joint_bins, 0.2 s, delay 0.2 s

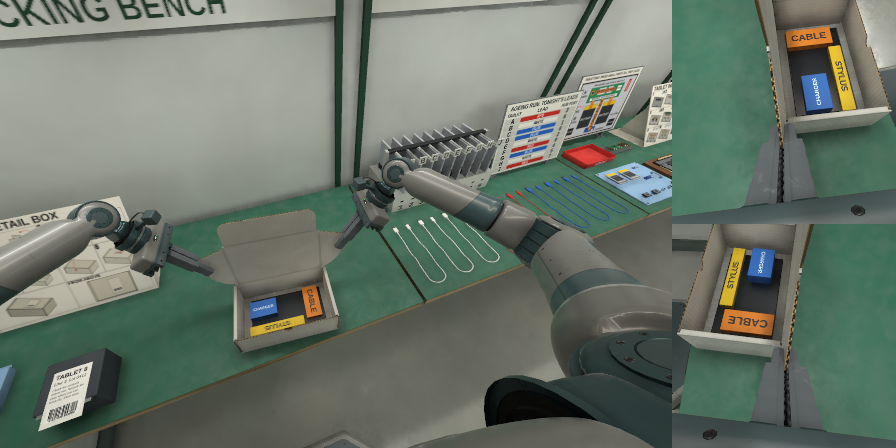R joints 45 47 -50 97 89 -74 -48, 602 -208 173, 3 58 -82, 99 -10 -4, 2. L joints 65 41 -77 86 102 -67 -59, 635 148 173, -8 -57 -82, -100 8 4, 2. Torso joints 827. Base. Camera 132 -28 773, 65 -24 -72, -34 -94 0

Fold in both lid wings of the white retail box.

109 128 138 158 78 129 199 0 118 136 129 160 74 141 210 1 128 128 128 128
